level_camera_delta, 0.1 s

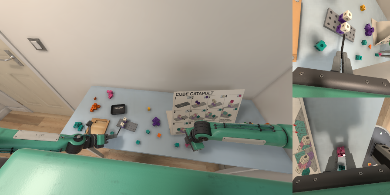R 259 680 194, 0 100 -1, 18 -1 -98, 19. L -197 655 235, 65 64 41, 76 -61 -23, 4. Base. Head 6 50. Camera 1487, 0 77 64, 100 0 0

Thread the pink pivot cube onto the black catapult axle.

R500494500500500500481 L500500500500500500496 B500500500
